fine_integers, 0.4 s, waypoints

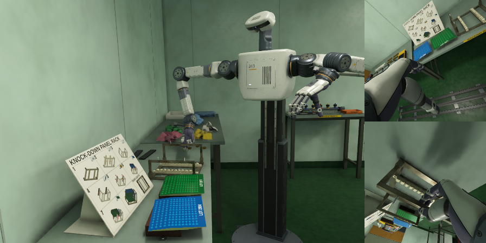R 305 -420 938, 94 34 -8, -10 2 -100, 7, tips 15 35 124, 24 56 126, 6 57 123, -10 43 56, -22 42 51. L 476 294 1174, 0 0 -100, -64 77 0, 96, tips 15 12 123, 21 -106 124, 4 -106 125, -13 -107 122, -28 -104 102. Base. Camera 1575 488 1336, -80 -57 -16, -57 82 -5
30468,-42039,93770,-13881,10344,-8822,687,1487,3469,12450,2366,5573,12641,587,5739,12330,-1000,4347,5565,-2187,4183,5084,47645,29417,117428,10693,-29532,77,9600,1510,1199,12309,2107,-10567,12423,400,-10621,12529,-1252,-10688,12155,-2813,-10439,10221,0,0,0

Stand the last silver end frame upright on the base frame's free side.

30482,-42037,92569,-13969,10343,-8853,0,1945,5316,11827,2066,4073,12041,587,5140,12130,-1015,4290,5581,-2147,4183,5084,47658,29415,117415,10693,-29532,80,9600,1510,1198,12309,2107,-10567,12423,400,-10621,12529,-1252,-10688,12155,-2813,-10439,10221,14,14,0
